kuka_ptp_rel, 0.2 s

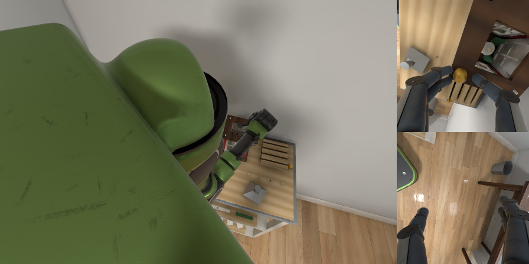R joints 21 -21 111 0 -105 0, 339 -317 111, 40 -15 -90, 85 -31 43, 126, tips 0 -75 146, 12 74 147, -12 74 147. L joints 23 8 98 -25 -76 -139, 503 448 208, -1 -3 -100, 43 90 -3, 36, tips 0 26 145, 12 -27 147, -12 -28 146. Torso joints 842. Base. Head 68 55. Camera 60 68 998, 22 54 -82, 93 -38 0

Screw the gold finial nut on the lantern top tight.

L: PTP_REL {A1 -0.66, A2 0.93, A3 -1.02, A4 -3.84, A5 -4.05, A6 7.78}
L: GRIP(36.2)
